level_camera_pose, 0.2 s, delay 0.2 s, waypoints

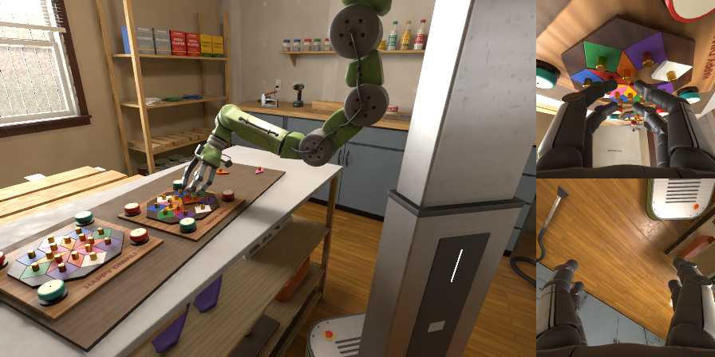R 773 295 1108, 0 100 0, -98 0 -20, 126, tips 18 -74 147, 18 74 147, -18 74 147, -18 -74 147. L -239 370 827, -46 82 -34, 58 -1 -82, 21, tips 18 18 147, 18 -19 147, -18 -18 147, -18 18 146. Base. Camera 442, 1 37 93, 100 -2 0
R693574527500600500402500480126t500500500i500500500m500500500r500500500 L440592457454582466558499418021t500500500i500500500m500500500r500500500 B500500500

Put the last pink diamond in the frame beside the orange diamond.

R694574527500600500402500480126 L445590465457585469548492413021t500501500 B501500500
